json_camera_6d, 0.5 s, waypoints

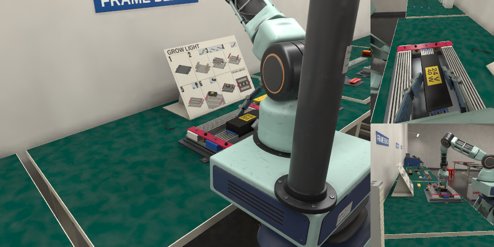R 212 -19 992, -62 79 0, -63 -50 60, 61. Base. Camera 1302, -5 -90 -43
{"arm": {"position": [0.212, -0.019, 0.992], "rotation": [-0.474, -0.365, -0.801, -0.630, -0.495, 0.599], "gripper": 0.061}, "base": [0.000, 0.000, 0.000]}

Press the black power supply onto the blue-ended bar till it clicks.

{"arm": {"position": [0.214, -0.003, 0.999], "rotation": [-0.479, -0.366, -0.798, -0.622, -0.500, 0.603], "gripper": 0.040}, "base": [0.000, 0.000, 0.000]}
